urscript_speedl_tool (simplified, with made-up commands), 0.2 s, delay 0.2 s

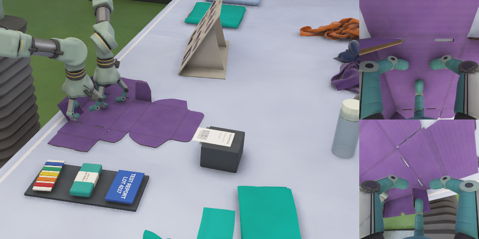R -297 792 1368, 0 98 21, -98 4 -20, 46, tips 0 -31 132, 26 15 132, -27 15 133. L -233 854 1542, 3 100 -1, 98 -2 21, 46, tips 0 31 132, 26 -16 132, -27 -16 132. Base. Camera 1656, 1 51 86, 100 -3 0

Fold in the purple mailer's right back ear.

right: speedl(in_tool([0.149, -0.150, 0.030, 0.29, 0.21, 0.20]), a=5)
right: rq_move(173)
right: set_thumb([0.000, 0.000, 0.000])
right: set_index([0.000, 0.000, 0.000])
right: set_middle([0.000, 0.000, 0.000])
left: speedl(in_tool([0.000, 0.000, 0.000, 0.00, 0.00, 0.00]), a=5)
left: rq_move(147)
left: set_thumb([0.000, 0.000, 0.000])
left: set_index([0.005, -0.001, 0.004])
left: set_middle([0.000, 0.000, 0.000])
set_base([0.000, 0.000, 0.00])
